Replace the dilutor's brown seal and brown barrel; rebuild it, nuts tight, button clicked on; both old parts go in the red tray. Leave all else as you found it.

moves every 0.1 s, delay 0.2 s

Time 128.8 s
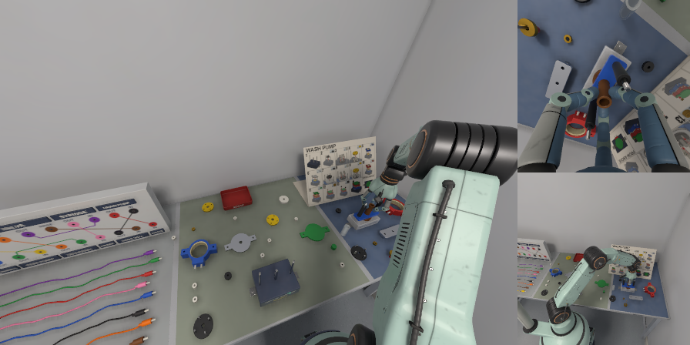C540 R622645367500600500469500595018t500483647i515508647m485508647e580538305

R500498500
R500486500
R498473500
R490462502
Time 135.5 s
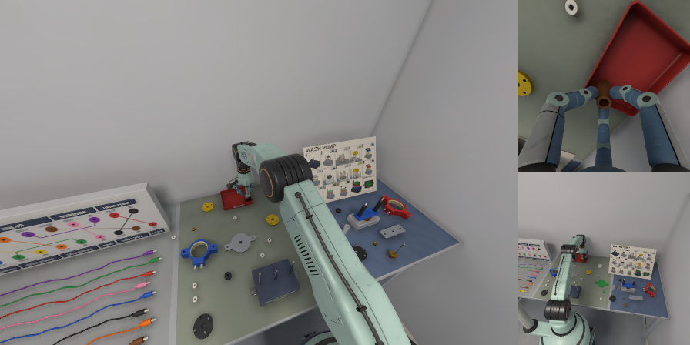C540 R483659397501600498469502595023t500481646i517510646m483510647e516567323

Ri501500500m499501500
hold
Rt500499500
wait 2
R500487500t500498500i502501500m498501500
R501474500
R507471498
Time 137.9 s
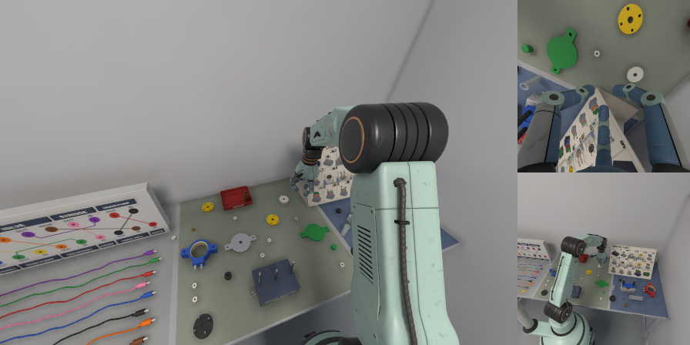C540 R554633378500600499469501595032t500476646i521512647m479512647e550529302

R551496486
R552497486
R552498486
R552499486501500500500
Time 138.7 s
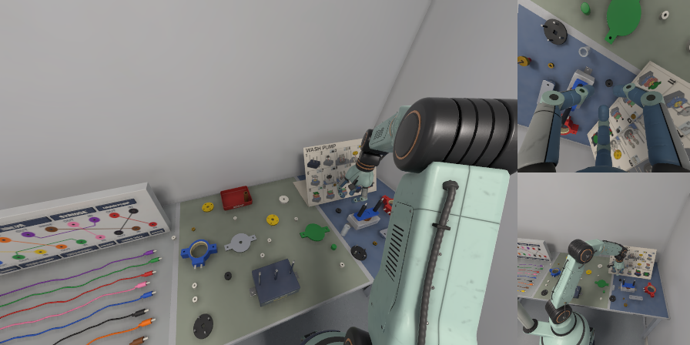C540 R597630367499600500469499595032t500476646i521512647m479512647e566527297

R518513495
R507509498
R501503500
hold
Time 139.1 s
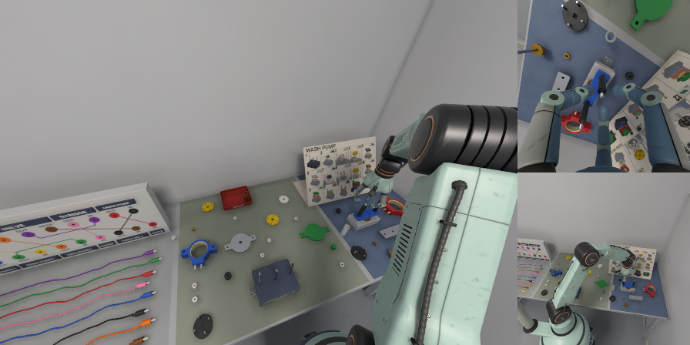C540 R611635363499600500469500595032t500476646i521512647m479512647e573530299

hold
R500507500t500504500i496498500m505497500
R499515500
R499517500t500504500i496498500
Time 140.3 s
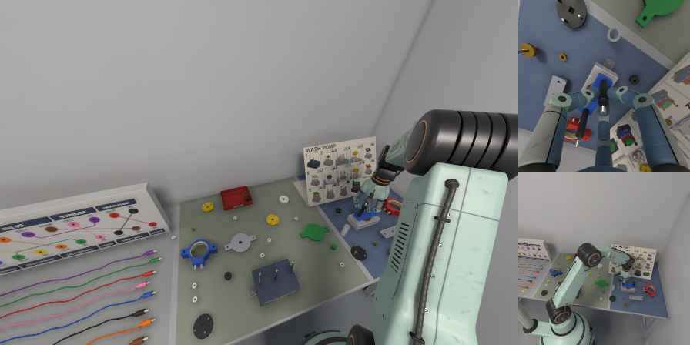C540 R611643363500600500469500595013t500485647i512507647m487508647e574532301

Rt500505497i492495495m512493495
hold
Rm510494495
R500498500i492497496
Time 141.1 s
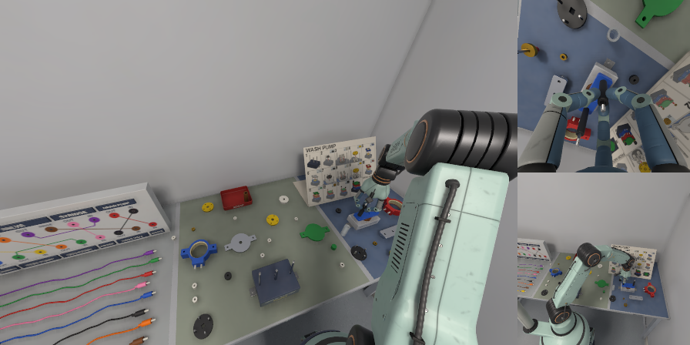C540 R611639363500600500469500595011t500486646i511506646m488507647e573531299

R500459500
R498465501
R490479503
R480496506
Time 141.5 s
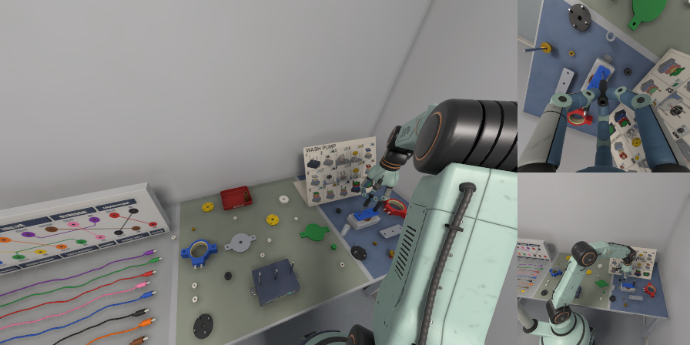C540 R611623363500600500469500595011t500486646i511506646m488507647e570527295

R471515509
R467527511
R468535511
R471540509
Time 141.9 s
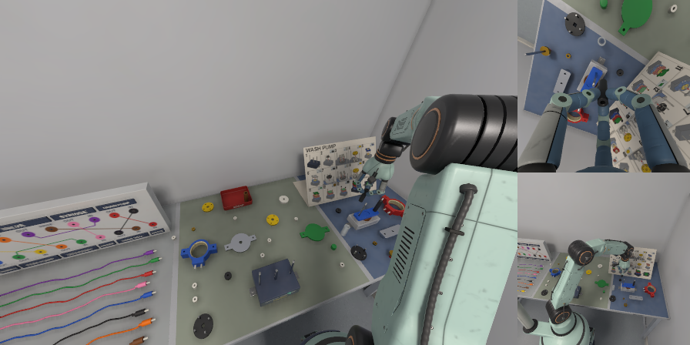C540 R603621366500600500469500595011t500486646i511506646m488507647e567525294

R476544507
R481546505t500506497i491498495m510493494
R487546504t500507497i490497495m511493494
R492543502t500508496i489496494m512492493
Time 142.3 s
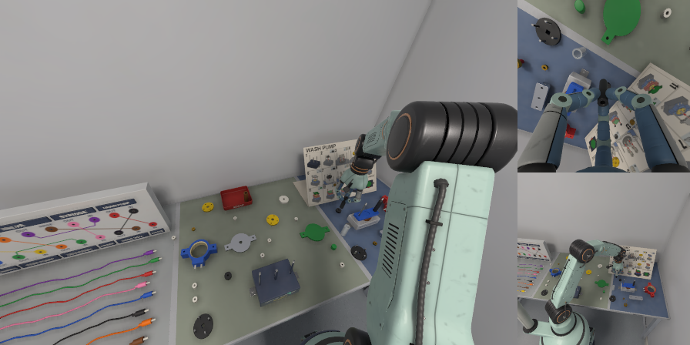C540 R590640370500600500469500595011t500486646i511506646m488507647e564532303

R496532501m513492493
R499521500
R501510500t500506497i491497496m511493494
Rt500505498i493498497m509494495
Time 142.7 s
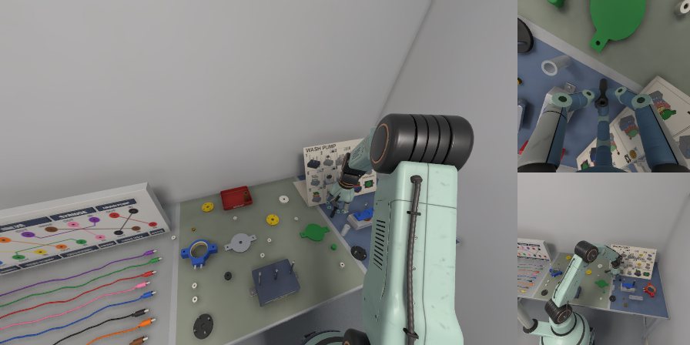C540 R587656371500600500469500595010t500486646i510506646m488506647e564537309

hold
hold
R499501499501500498500
R497500498502500495500
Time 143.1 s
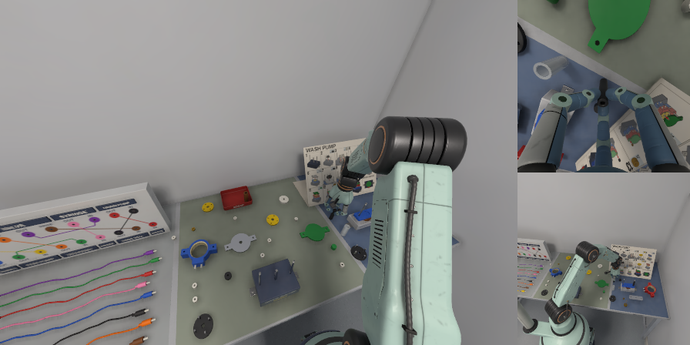C540 R587658371500600500469500595011t500486646i510506646m488506647e565538310

R500500500500500500500t500506497i492497496m511494494
R502500502499500503500t500507497i491497496m511493494
hold
R500500500
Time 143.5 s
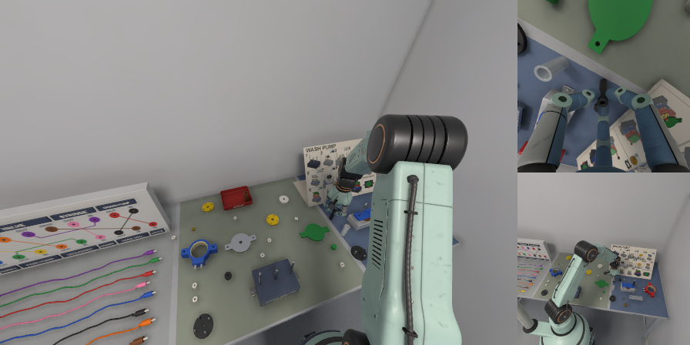C540 R587658371501600501469500595011t500486646i510506646m488506647e565538310

hold
hold
Rt500505498i492498497m510494495
Rt500502499i497499499m504497498
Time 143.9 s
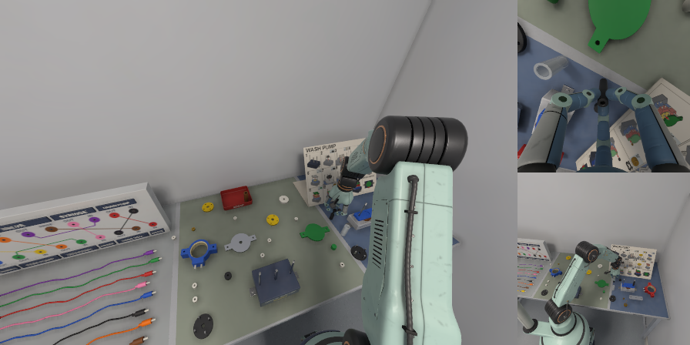C540 R587658371501600501469500595011t500486646i510506646m488506647e565538310

Rt500499500i501500500m499500500
Rt500497500i502501500m498501500
Rt500495500i504503500m496502500
Rt500493500i507505500m493504499
Rt500495500i506504500m495504499
Rt500498500
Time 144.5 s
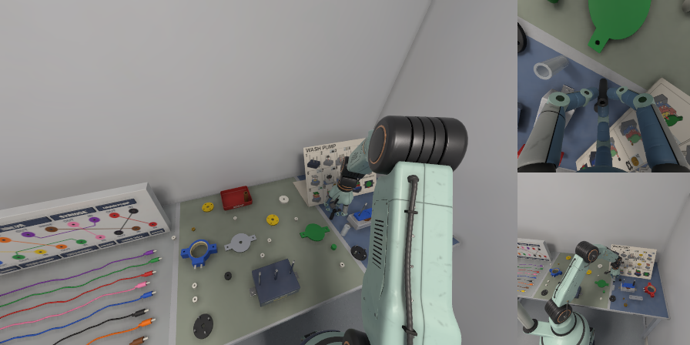C540 R587658371501600501469500595018t500482646i513508646m485508647e565538310

Rm499501500
hold
hold
R500487500t500497500i503501500m498501500
R501472500
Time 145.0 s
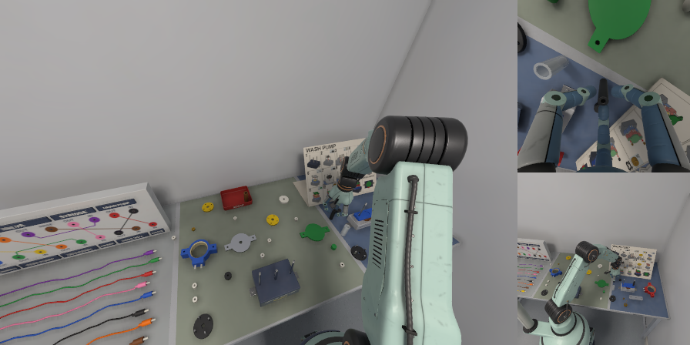C540 R587658371501600501469500595028t500479646i518511646m481511647e565538310

R505460500
R511455500i501501500
R523457500
R534465500
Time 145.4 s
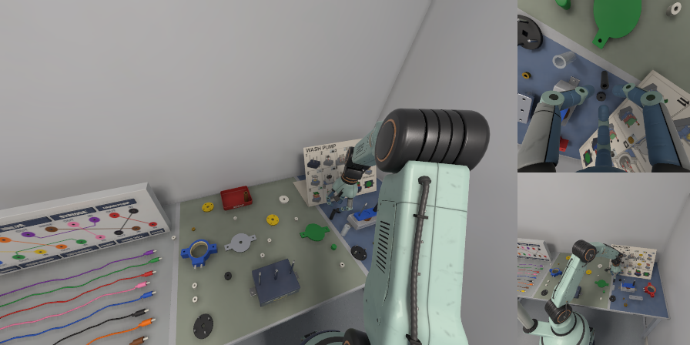C540 R589642371501600501469499595033t500476646i521512647m479512647e564531303

R543473500
R548483499499500500500
R552491499
R552498500
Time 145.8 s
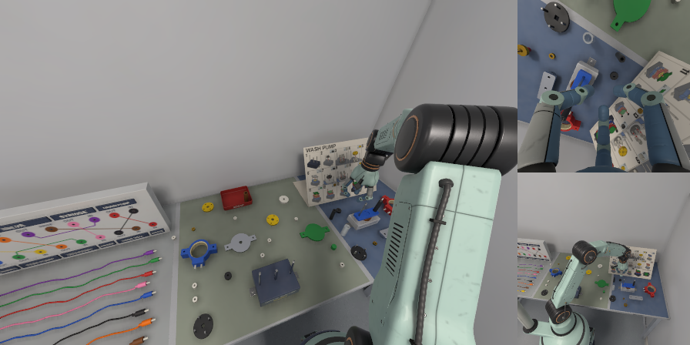C540 R604631371500600501469499595033t500476646i521512647m479512647e568530300

R549505500500500500500
R546510499
R532514499
R517515500
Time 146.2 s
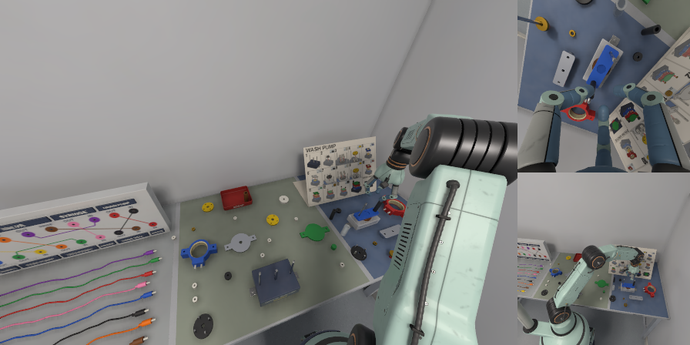C540 R628631370499600500469500595033t500476646i521512647m479512647e582538304

R506510500
hold
hold
hold
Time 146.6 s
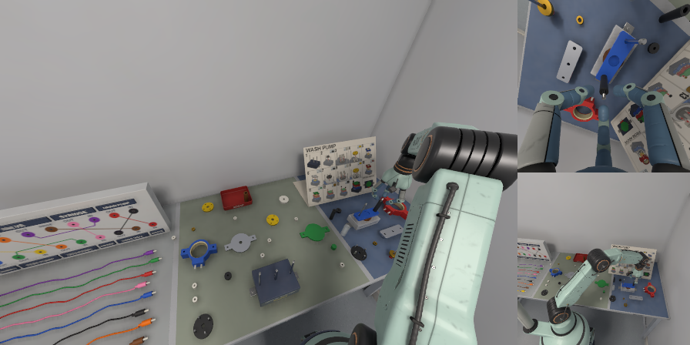C540 R633636370500600500469500595033t500476646i521512647m479512647e585541305

R499507501t500504500i496497500m505497500
R499515501
R499517500
R499514500t500504501i496498500m505497500
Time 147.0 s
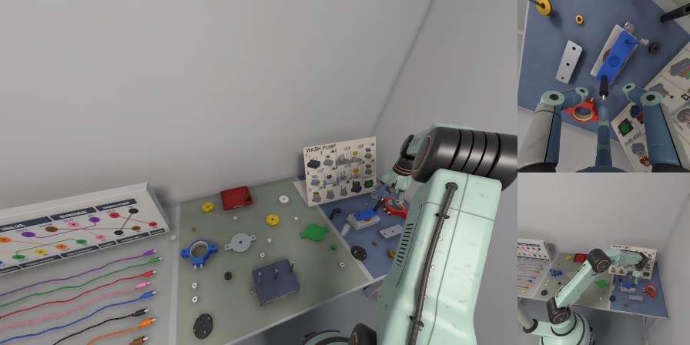C540 R633639370500600500469500595027t500478646i519511647m482510647e585542306

R500508500t500504501i496498500m505497500
Rt500504500i496498500m505497500
R500500500t500506500i495498500m505497500
Rt500506500i495498500m505497500
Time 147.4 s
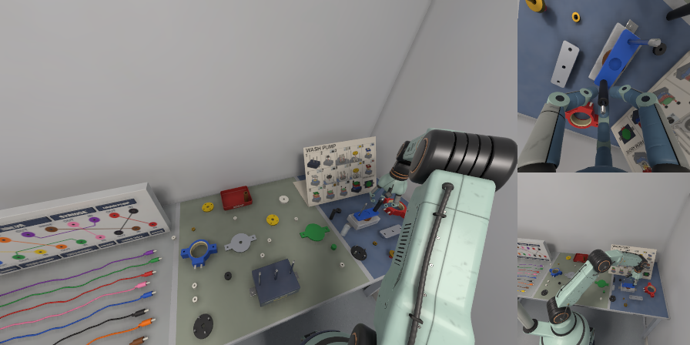C540 R633643370500600500469500595017t500483647i515508647m487507647e586544307

Ri495497500m501499499
Rt500502498i497498498m505497497
Rt500505496i493496495m509495494
Rt500506496i492495495m511494494
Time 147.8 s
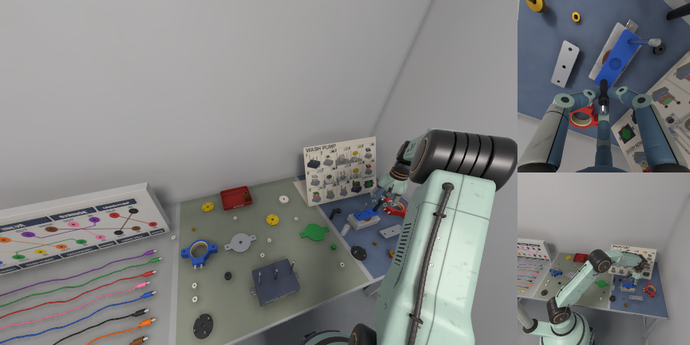C540 R633643370500600500469500595013t500486648i512507648m488507648e586543307

Rt500507497m510495495
Ri493496496
R500498500
R500487500
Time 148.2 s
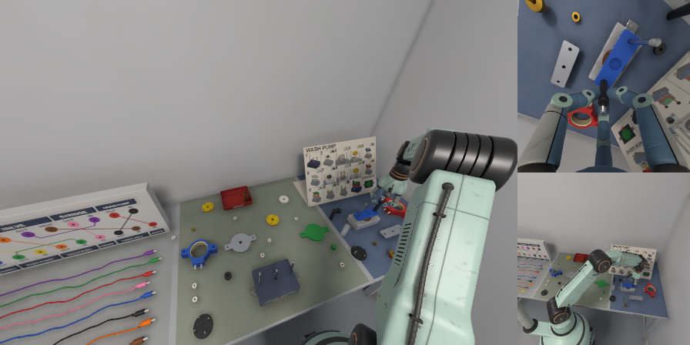C540 R633643370500600500469500595011t500486646i512507646m489506647e586544307

R500474500
R500464500
R500458500
R500457500
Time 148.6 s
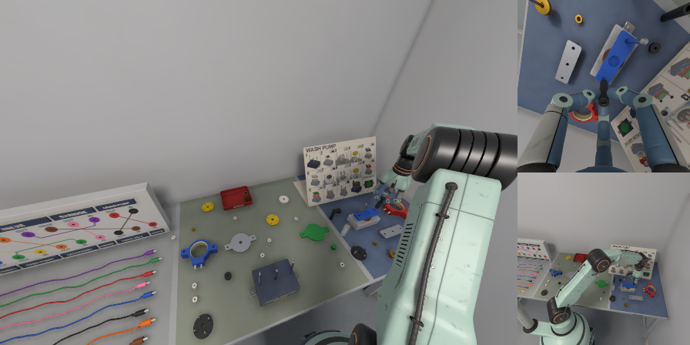C540 R633635370500600500469500595011t500486647i512507646m489506647e585542306

R501463500
R507478499
R514495498
R521516497
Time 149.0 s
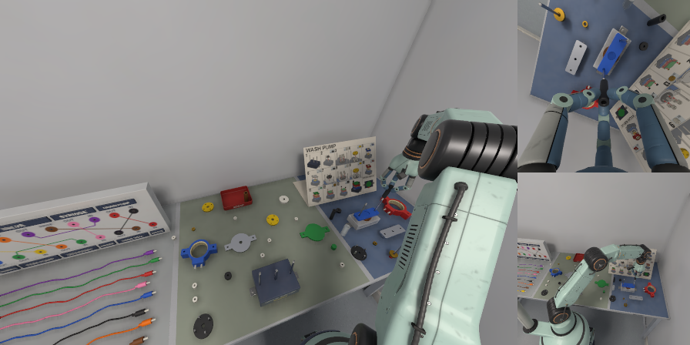C540 R634618370500600500469500595011t500486647i512507646m489506647e583537302

R525531495
R526539495
R525543495
R523546496
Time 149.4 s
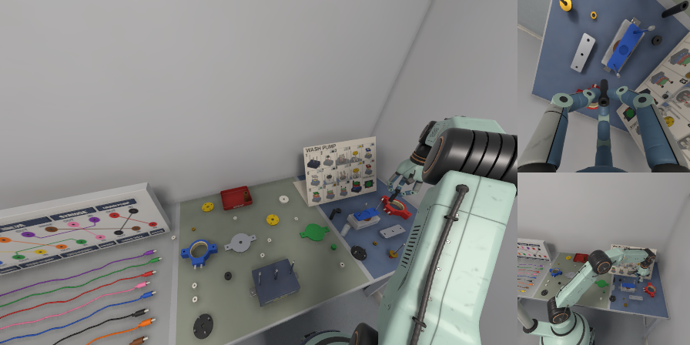C540 R642626369500600500469500595011t500486647i512507646m489506647e588541303

R520546496i491495495m509494495
R516544497t500508496i490495494m510493494
R513541497t500509496i489494494m512493494
R507531499
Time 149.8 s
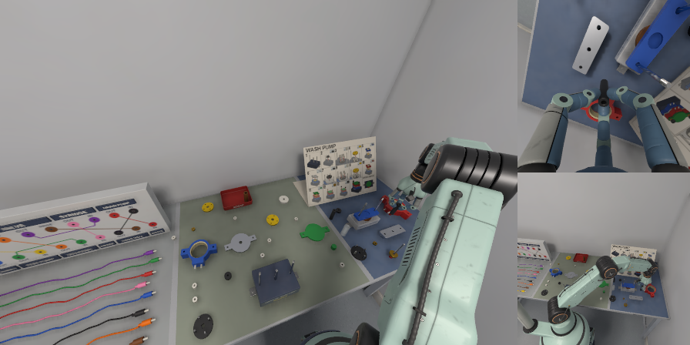C540 R653648367500600500469500595011t500486647i512507646m489506647e598554308

R502521500t500507497i491495496m510495495
R499510500t500506498i493496497m509496496
Rt500506497
Ri492495496m509495495
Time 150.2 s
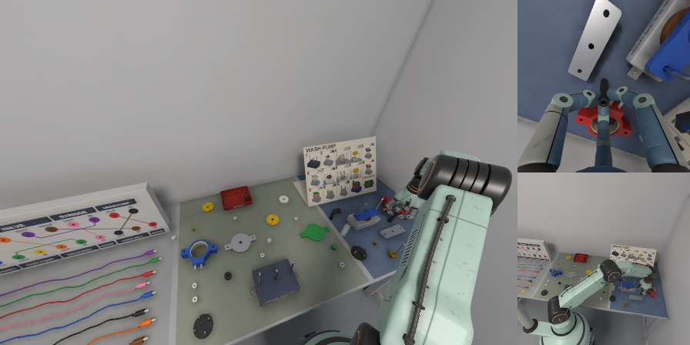C540 R654658367500600500469500595011t500486647i512507646m489506647e600559310

Ri492496496
Rt500504498i494497497m506496497
Rt500502499i498499499m502499499
Rt500499500i501501500m499501500
Rt500497500i503502500m497502500
Rt500495500i504503500m496503500
Rt500493500i507504500m492505500
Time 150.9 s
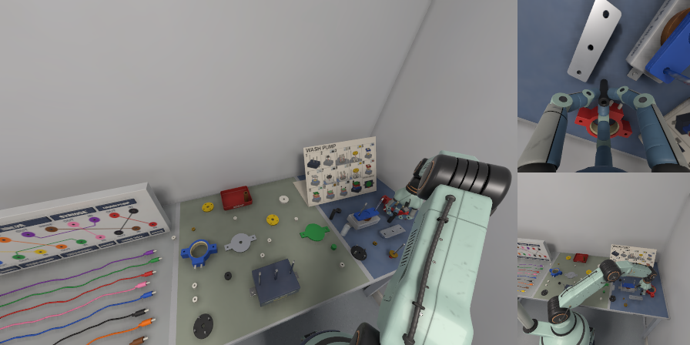C540 R654658367500600500469500595014t500485647i513508647m488507647e600559310

Rt500495500i504502500m494503500
Rm496502500
hold
hold
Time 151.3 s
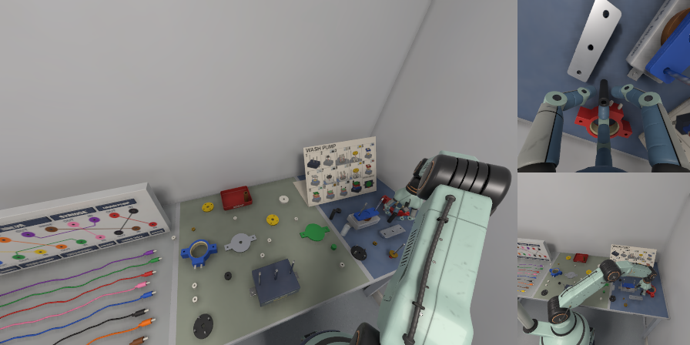C540 R654658367500600500469500595027t500478647i518511647m482511647e600559310

R500486500t500488500i510506500m490506500
R500470500t500481500i517509500m484509499
R497456500
R493450501t500491500
R485449502
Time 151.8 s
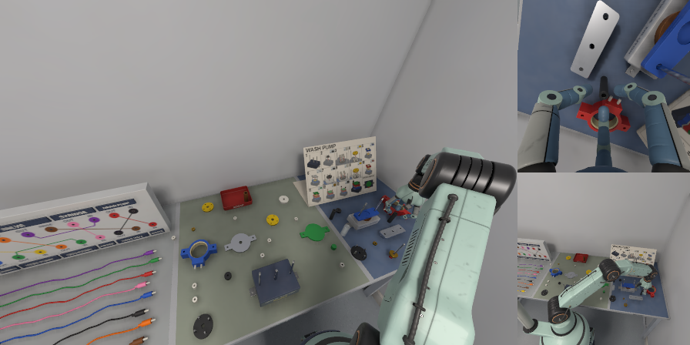C540 R654652367500600500469500595044t500469647i525515647m474515647e599556308

R477451502
R468457502
R460466503
R455486504
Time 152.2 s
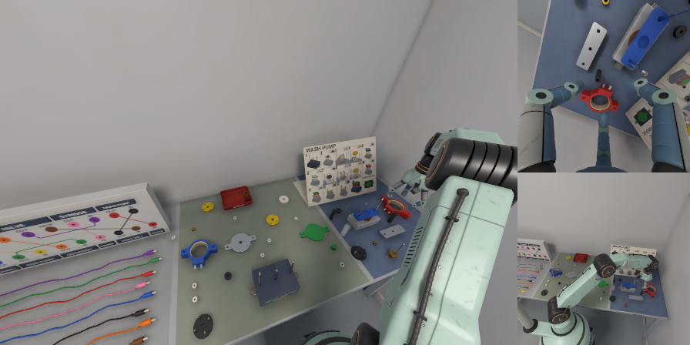C540 R646628367501600500469500595065t500460647i535520647m465520646e590542303

R456507504
R464529503
R474543501
R484550501
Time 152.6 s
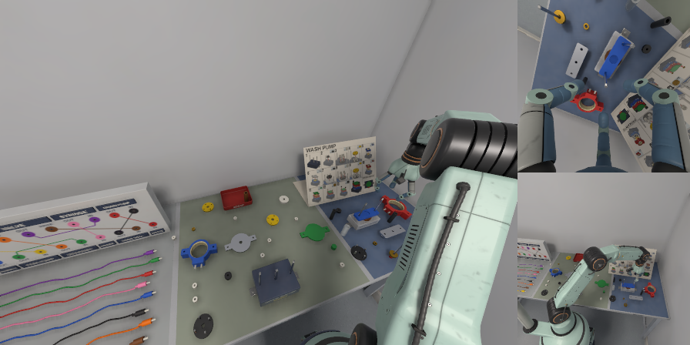C540 R628626369501600500469500595065t500460647i535520647m465520646e580535302

R491550500
R496541500
R499528500
R500514500
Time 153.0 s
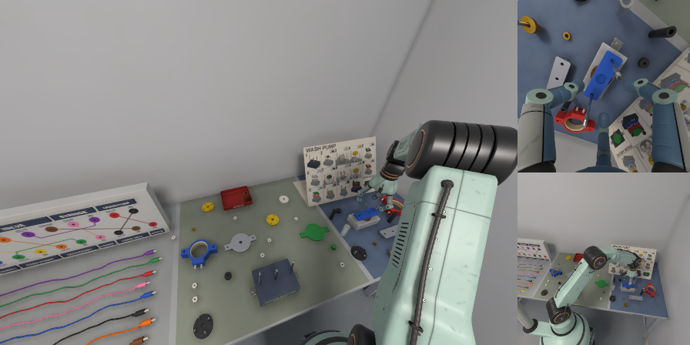C540 R622644369500600500469500595065t500460647i535520647m465520646e580539306

hold
R500500500
hold
R500501500t500506500i495497500m505498501
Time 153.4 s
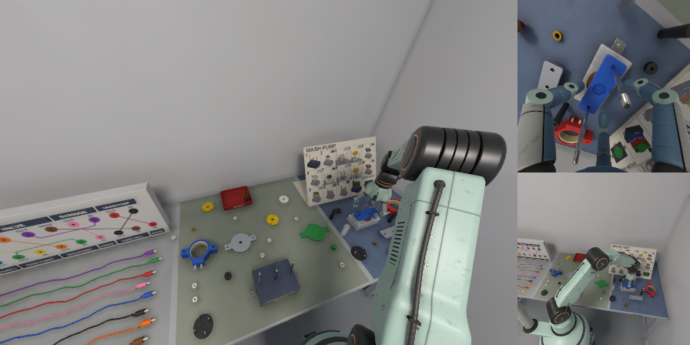C540 R622652369500600500469500595065t500460647i535520647m465520646e581542308

R500506500t500502500i498499500m501499500
R500511500t500505499i493496499m506497499
R499512500t500505500i495498500m504497500
R499510500i496498500m504498500
Rt500504500i496498500m503498500
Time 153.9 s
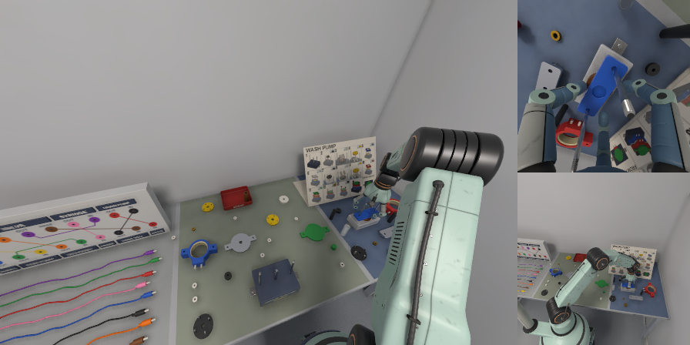C540 R622655369500600500469500595056t500464646i531518646m469518646e582544309

Rt500499500m504498500
Rt500503499m502498499
Rt500507498i494496498m506496498
Rt500510497i492495497m507495497
Ri492494497
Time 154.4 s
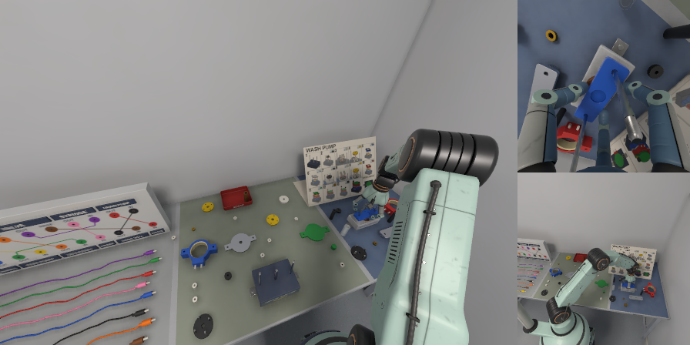C540 R621657369500600500469500595049t500467647i527516646m473516646e582544310

Rt500509498m506494498
R500500500i495494498
hold
Ri496493498
R500498500
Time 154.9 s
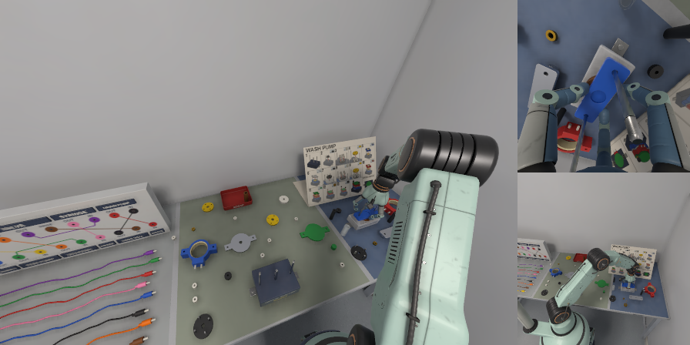C540 R621657369500600500469500595044t500468647i524516645m475516645e582544310

R500487500
R501474500m504494498
R501463500
R500456500i496493498m503493498
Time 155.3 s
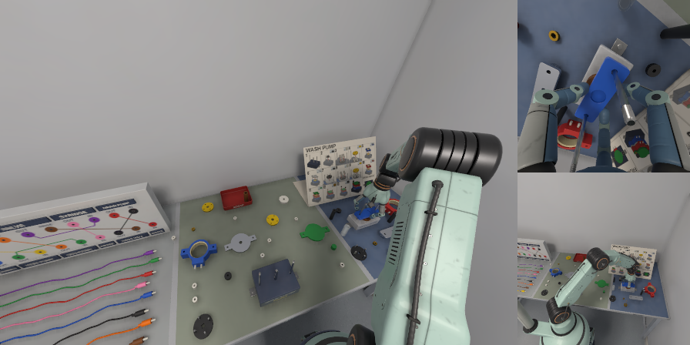C540 R621651369500600500469500595044t500468647i524515646m476515645e581542308

R500453500
R501455500
R507464496i493495498m506496498
R514475491
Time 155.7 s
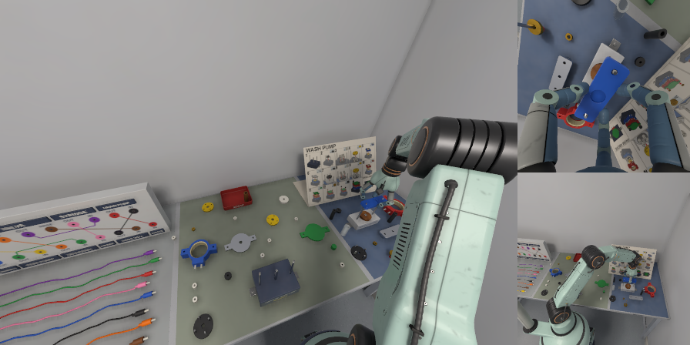C540 R621632369500600500469500595044t500467647i524515645m475515645e578535302

R524492484
R532508478
R536520475
R536525474i496494498m504495498
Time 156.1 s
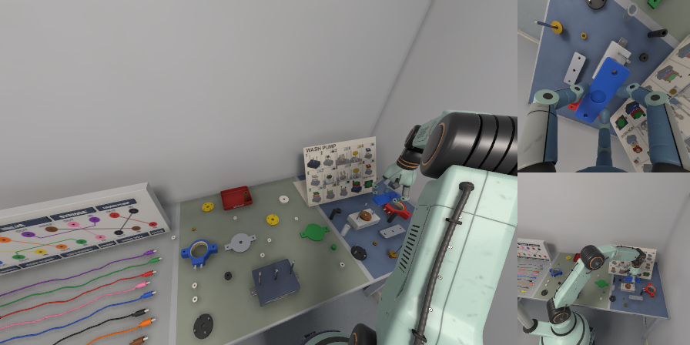C540 R631627362500600500469500595043t500468647i523516646m477516645e582533299

R535529475
R533530477
R532533477
R531535478500500500500
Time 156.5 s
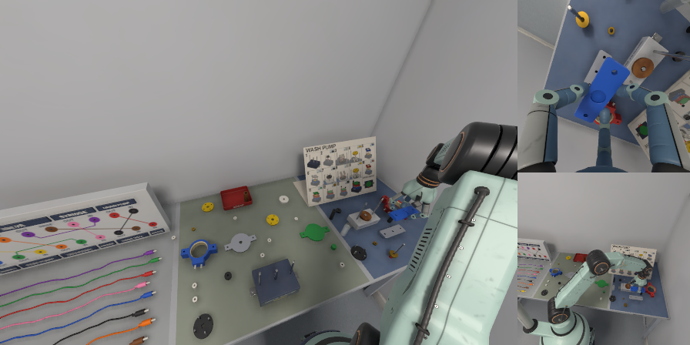C540 R645638353500600500469500595043t500468647i523516646m477515645e589536298

R530536479
R529537479i496493498m503494499
R525538482
R519537486
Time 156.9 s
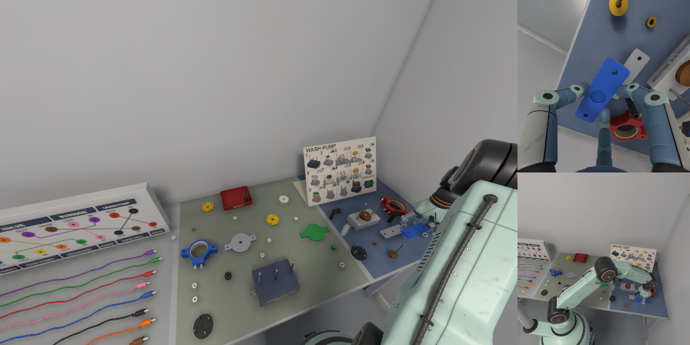C540 R660655342499600500469500595043t500468647i523515646m477515645e602546298

R511530492
R504520498
R500510500
R500503500
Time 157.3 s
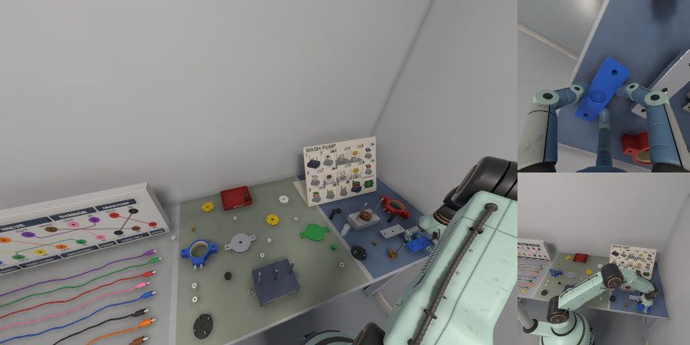C540 R665668339499600500469500595043t500468647i523515646m476515646e608554299

hold
Ri497493498
Rt500507498i498495498m503495498
Rt500502500i499498500m501498500
Rt500499500i501501500m499501500
Rt500497500i503502500m497502500
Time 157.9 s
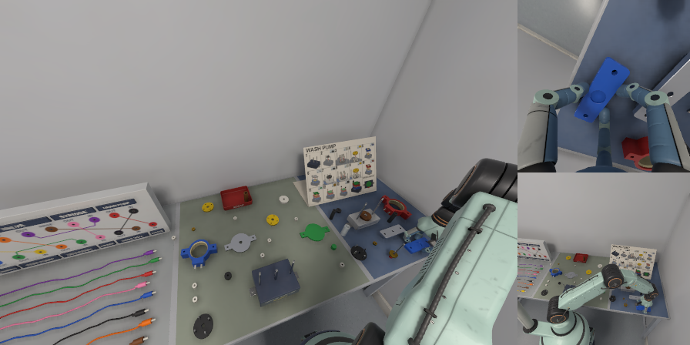C540 R665669339500600500469500595043t500468647i523515646m476515645e608554299

Rt500495500i504502500m495502500
Rt500492499i510504500m490504500
Rt500495500i509503501m492503501
hold
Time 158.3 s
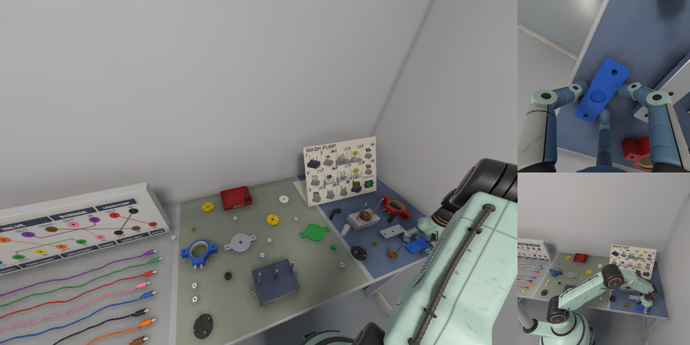C540 R665669339500600500469500595051t500463647i526518646m473517646e608554299

Rm497501501
Rt500501500
hold
hold
R500487500t500501500i500499500m501500500
